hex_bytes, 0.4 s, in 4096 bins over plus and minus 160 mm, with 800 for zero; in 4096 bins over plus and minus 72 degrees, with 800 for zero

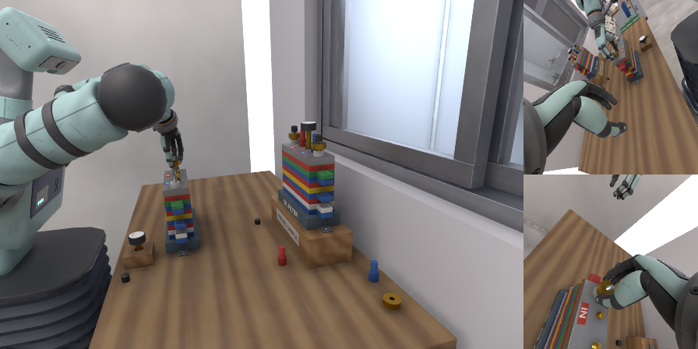R -248 199 835, 0 100 0, 14 0 99, 23, tips 13 20 105, 20 55 105, 5 56 106. L -363 139 1083, 0 100 0, -70 0 71, 34, tips 13 -16 104, 20 -62 105, 5 -63 105. Base. Camera 1180, -1 28 96, 100 5 0

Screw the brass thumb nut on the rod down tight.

7FF7FC7FF800800800EBA8098AE7C97F67A77F17F67AC7E08037FC7FE800800800927800800800800800800800800800800800800
